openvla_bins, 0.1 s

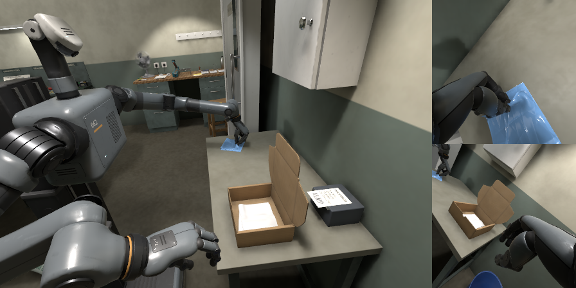R -39 235 417, 38 73 57, 80 -57 19, 28, tips 16 25 124, 26 69 125, 6 69 124, -15 70 121. L 131 -9 1188, -25 82 52, -94 -33 6, 0, tips 16 -40 124, 24 -51 125, 6 -49 125, -14 -43 56. Base. Camera 589, -8 -88 -47

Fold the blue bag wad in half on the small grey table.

128 128 128 128 128 128 75 128 128 128 128 128 128 128 128 128 128 128 128 129 128 128 128 128 128 0 128 128 128 128 128 128 128 128 128 128 128 128 128 128 128
